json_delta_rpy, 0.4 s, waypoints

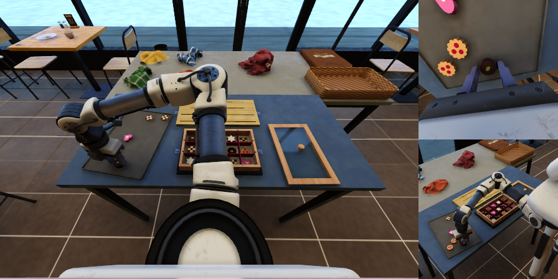R 535 351 13, 0 0 -100, -20 -98 0, 43. Base. Head 0 52. Camera 245 0 511, 62 0 -78, 0 -100 0

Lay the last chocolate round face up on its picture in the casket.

{"arm": {"position": {"x": 0.0, "y": 0.2, "z": 0.0}, "rotation": {"roll": 0.0, "pitch": 0.1, "yaw": 0.8}, "grip": 0.36}}
